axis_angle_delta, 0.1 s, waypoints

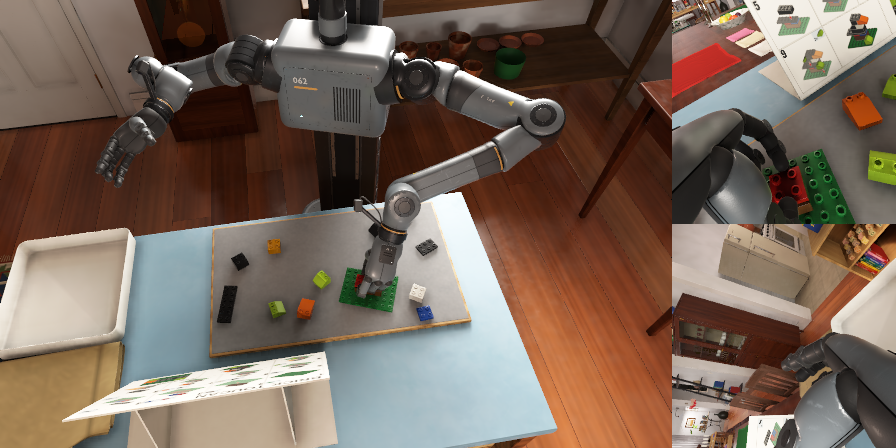R 490 -326 359, 88 44 15, 47 -78 -42, 96, tips 17 -13 122, 29 106 123, 6 107 125, -18 107 121. L 506 160 46, 0 -30 -95, -99 -11 4, 14, tips 18 -24 108, 26 -66 109, 6 -45 67, -13 -41 59. Base. Camera 1065 242 1029, -58 -15 -80, -21 98 -3

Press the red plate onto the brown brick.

right position: 0.0 0.0 0.0
left position: 0.1 0.1 -0.2; gripper: 1.1; thumb: 0.0 -0.1 -0.1; index: 0.0 0.4 -0.2; middle: 0.0 0.0 0.0; ring: 0.0 0.0 0.0
base: 0.0 0.0 0.0
